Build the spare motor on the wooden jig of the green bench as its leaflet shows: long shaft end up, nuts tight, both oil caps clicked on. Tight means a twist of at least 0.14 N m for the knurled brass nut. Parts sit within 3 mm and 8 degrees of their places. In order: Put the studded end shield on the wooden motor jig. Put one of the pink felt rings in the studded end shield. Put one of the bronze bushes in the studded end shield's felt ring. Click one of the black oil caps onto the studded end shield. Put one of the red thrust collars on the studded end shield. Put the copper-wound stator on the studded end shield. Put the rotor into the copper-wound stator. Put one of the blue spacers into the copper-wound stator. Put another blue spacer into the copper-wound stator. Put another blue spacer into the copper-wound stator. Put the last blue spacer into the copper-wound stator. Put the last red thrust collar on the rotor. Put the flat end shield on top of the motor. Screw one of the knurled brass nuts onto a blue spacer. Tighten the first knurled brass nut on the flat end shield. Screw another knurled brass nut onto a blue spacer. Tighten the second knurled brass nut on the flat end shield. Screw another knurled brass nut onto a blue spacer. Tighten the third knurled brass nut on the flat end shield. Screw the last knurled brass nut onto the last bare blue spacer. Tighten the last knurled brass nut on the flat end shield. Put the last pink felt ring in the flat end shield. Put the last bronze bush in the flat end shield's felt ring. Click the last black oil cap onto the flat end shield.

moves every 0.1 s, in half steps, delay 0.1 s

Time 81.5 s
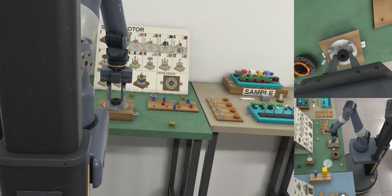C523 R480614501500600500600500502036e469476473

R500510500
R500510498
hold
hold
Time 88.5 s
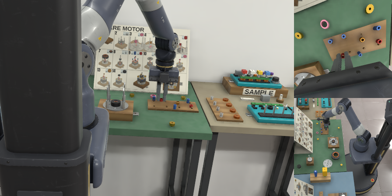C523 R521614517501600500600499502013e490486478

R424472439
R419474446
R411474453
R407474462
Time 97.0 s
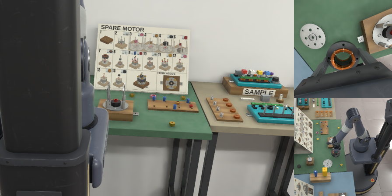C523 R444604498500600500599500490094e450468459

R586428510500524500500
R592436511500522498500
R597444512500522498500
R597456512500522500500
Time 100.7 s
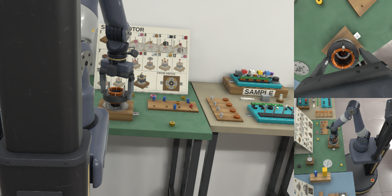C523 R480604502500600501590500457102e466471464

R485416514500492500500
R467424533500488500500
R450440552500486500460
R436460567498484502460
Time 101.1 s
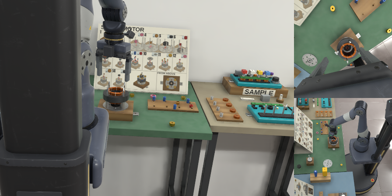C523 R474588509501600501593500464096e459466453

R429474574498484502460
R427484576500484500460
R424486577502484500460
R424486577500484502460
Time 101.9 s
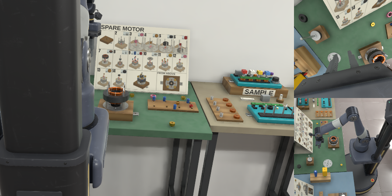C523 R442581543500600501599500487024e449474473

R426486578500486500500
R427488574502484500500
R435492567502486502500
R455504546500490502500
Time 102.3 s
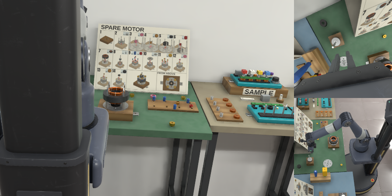C523 R426578559500600500600500498022e442482484

R475516526500492500500
R490514510502496500500
hold
hold
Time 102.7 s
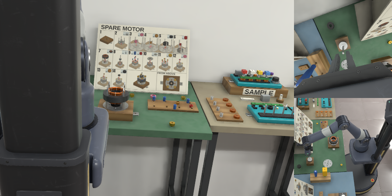C523 R423581563500600500600500502022e440485488

hold
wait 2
R505496497
hold
R502498498
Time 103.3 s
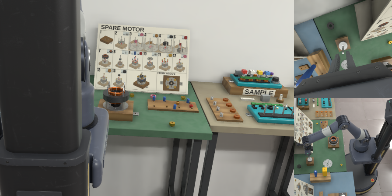C523 R423581563500600501600500502022e440485488

hold
hold
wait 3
R500512498
R500528498
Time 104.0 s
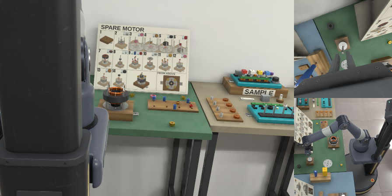C523 R423582563500600501600500502022e440485488

R502548498
R503564496
R503568496
R500556498
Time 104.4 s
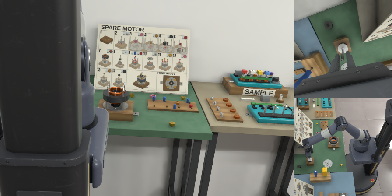C523 R423595563500600501600500502022e439489493

R500540498
R502524498
R502510498
hold
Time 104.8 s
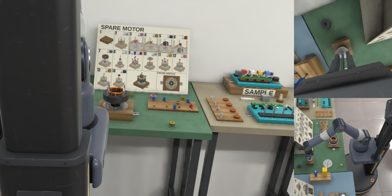C523 R423601563500600501600500502022e438492495

R500498498
R500498498500500500478
hold
hold
hold
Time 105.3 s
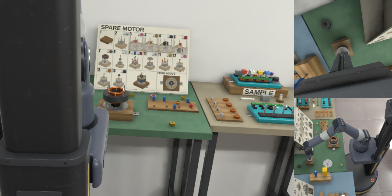C523 R423601563500600501600500502008e438492495

hold
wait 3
R502480498
R502458498
R502432498
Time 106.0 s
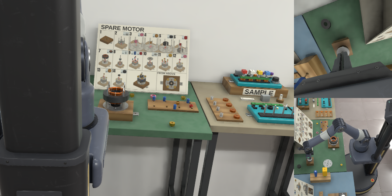C523 R423597563500600500600500502008e438490494

R507416493
R525426474
R548448452
R561460436
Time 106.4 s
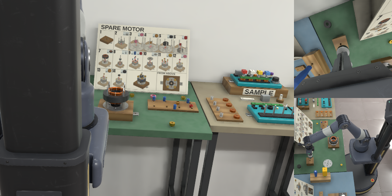C523 R427584559500600501600500501008e441484487

R569464427
R573466424
R573468424
R574468422
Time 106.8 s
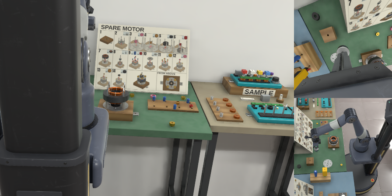C523 R443576542500600501600500502008e450472469

R574468422
R571468424
R571468424
R573468424
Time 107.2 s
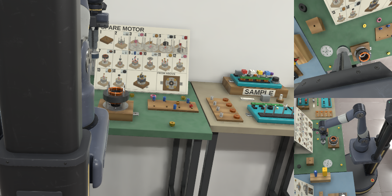C523 R458569525500600501600500501008e454466452

R573470424
R573478424
R571492426
R561518436
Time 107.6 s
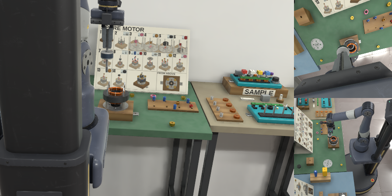C523 R474565508500600501600500502008e455464437

R548546450
R529570473
R512580490
R502570498
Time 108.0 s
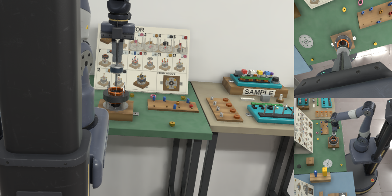C523 R481579501500600501600500502008e457464442

R500546500
R500520500
R500504500
hold
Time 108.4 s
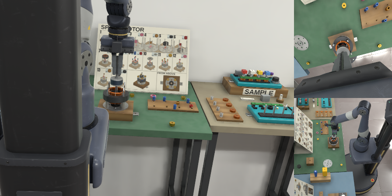C523 R480586501500600501600500502008e459465447

hold
hold
hold
R500498502
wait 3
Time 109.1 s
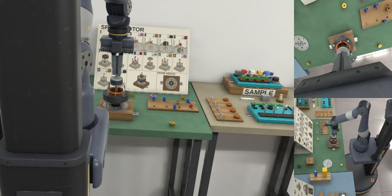C523 R480586502500600501600500502008e459465447

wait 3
R500506498
R500512498
R500516500
R500516500
R500518498
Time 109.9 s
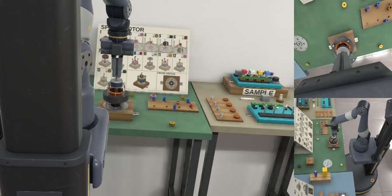C523 R480589502500600501600500502008e461466450

R500522498
R500534500
R500542500
R500532500
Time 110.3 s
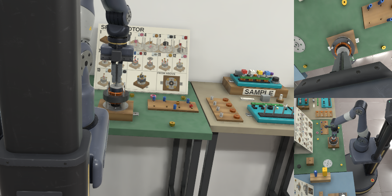C523 R480595501500600501600500502008e462467455

R500520498
hold
hold
hold
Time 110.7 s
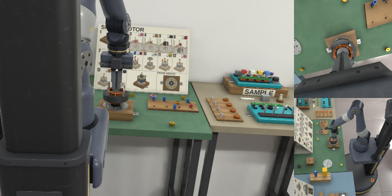C523 R480600501500600501600500502008e464469460

hold
R500502500500500500510
R500502500500500500506
hold
hold
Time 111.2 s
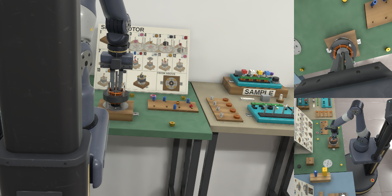C523 R480600502500600501600500502014e464469460

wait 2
R500480498
R500458498
R500430500
R502414500
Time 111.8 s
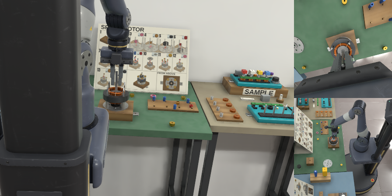C523 R480592501500600501600500502014e461466452

R509420506
R519440516
R536482533
R554522549500500500509
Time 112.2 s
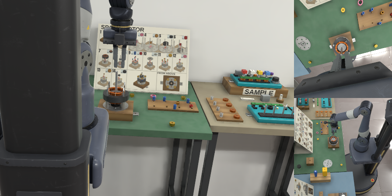C523 R485579505500600501600500502014e459465446

R563548557
R567558557
R565562555
R565564557
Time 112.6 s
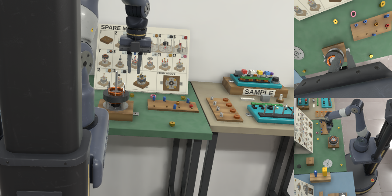C523 R499591517500600500600500502023e471472464

R565562557
R563562555
R557566551
R551568544
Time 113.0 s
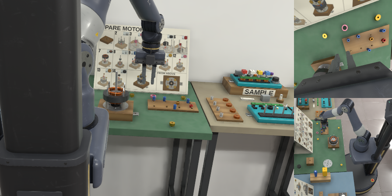C523 R513605529500600500600500502023e483484480

R533556529
R516540513
R504522503
hold
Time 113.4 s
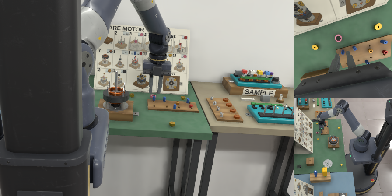C523 R517615533500600501600500502023e488491486

hold
hold
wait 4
R498508498
R498518498
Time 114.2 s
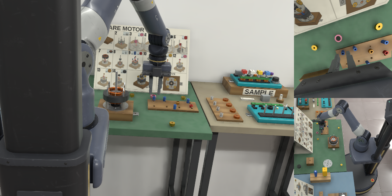C523 R517615533501600501600499502023e488491487

R500520498
R500516500
R500510498
hold
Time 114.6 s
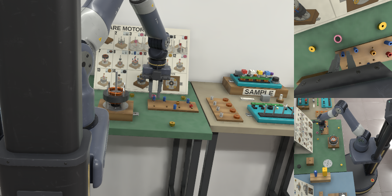C523 R517619533500600501600500502023e489493488

hold
R498498500500500500477
hold
hold
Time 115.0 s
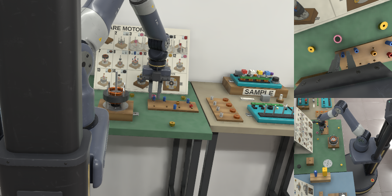C523 R517620532500600501600500502016e489493488

hold
hold
hold
R498478498
R493456493
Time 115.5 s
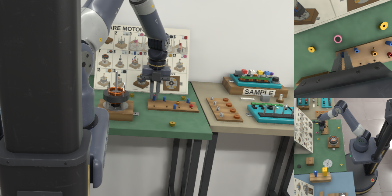C523 R517619532500600501600500502011e488492488

R474438477
R452430461
R439432448
R432436440
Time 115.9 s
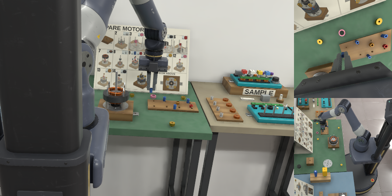C523 R510605527501600501600499502011e479480477

R430440438
R428440438
R435448445
R444460453
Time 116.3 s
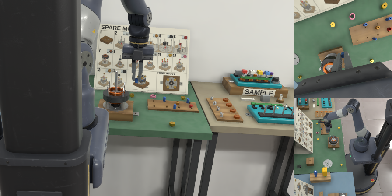C523 R494592514501600501600499502011e467470461

R463488469
R481512484
R493514495
hold
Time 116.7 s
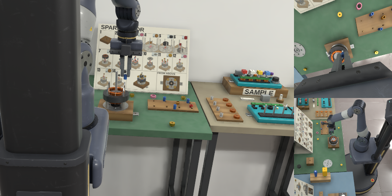C523 R487591509500600501600500502011e464468457

hold
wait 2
R502502500
hold
hold
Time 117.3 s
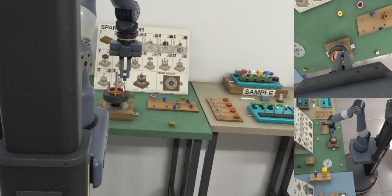C523 R487591509500600501600500502011e465468457

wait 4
R500506500
R500516500
R500530498
R500538498
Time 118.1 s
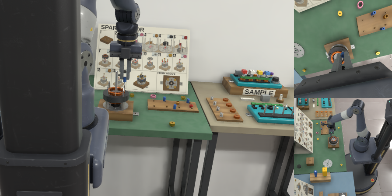C523 R487594509500600501600500502011e466469460

R500536500
R500528500
hold
R500504498
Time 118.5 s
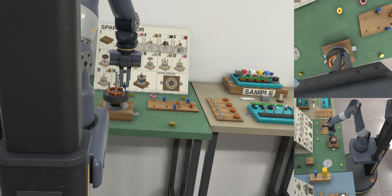C523 R487601509500600500600500502011e468471465

hold
hold
R500500500500500500510
R500500500500500500507
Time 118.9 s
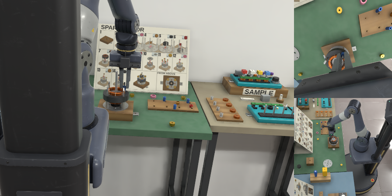C523 R487601509500600501600500502012e468471465

hold
hold
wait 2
R500480500
R502460500
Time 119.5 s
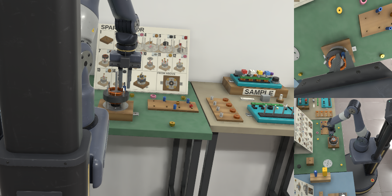C523 R487600509500600501600500502018e467471464

R513454507
R528464515
R551492532
R569524544500500500505
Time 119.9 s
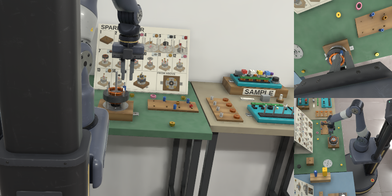C523 R492592511500600501600500502018e468470462

R580542552
R584544552
R584546552
R582546552
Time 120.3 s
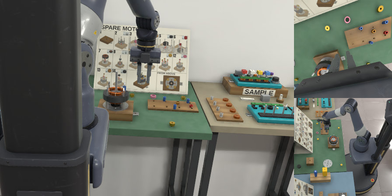C523 R509601522500600501600500502023e481480475

R580546552
R573546546
R551542530
R526534515
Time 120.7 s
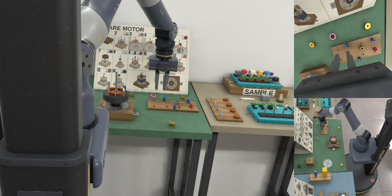C523 R526611532500600500600500502023e492492485

R509520506
hold
hold
hold
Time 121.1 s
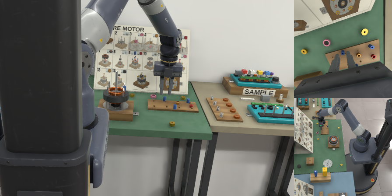C523 R528615533500600501600500502023e493494486

hold
hold
R498498498
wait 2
R498508498
R498518498
R498522498
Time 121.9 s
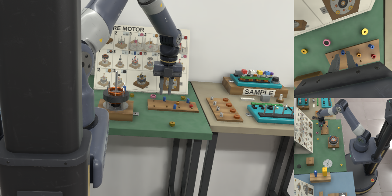C523 R528616533500600501600500502023e494495487

R498516500
R500508500
R500502498
hold
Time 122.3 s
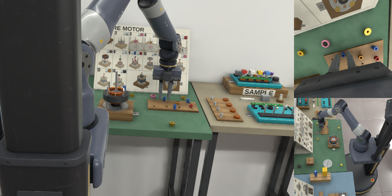C523 R528619533500600501600500502023e494496488

hold
R500498500500500500477
hold
hold
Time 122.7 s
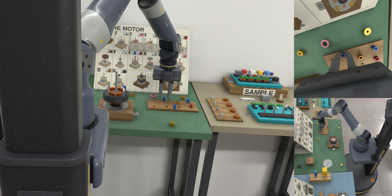C523 R528619533500600501600500502015e494496488

R498500498
hold
hold
R498482498
R491462494
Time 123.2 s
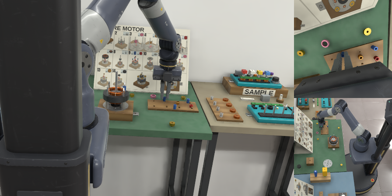C523 R528619533500600501600500502011e494496487

R468446484
R444442473
R425446464
R416456460
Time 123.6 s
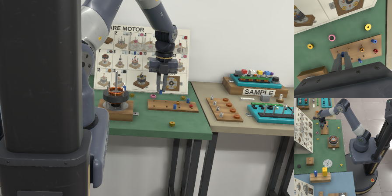C523 R519608529501600501600499502011e485485480

R412460457
R412460457
R413460455
R413460455
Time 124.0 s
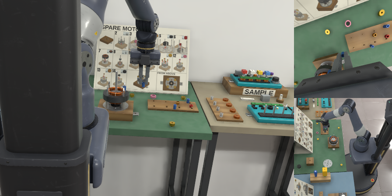C523 R500599521501600501600499502011e472474470

R412460457
R416462460
R422466461
R433476467
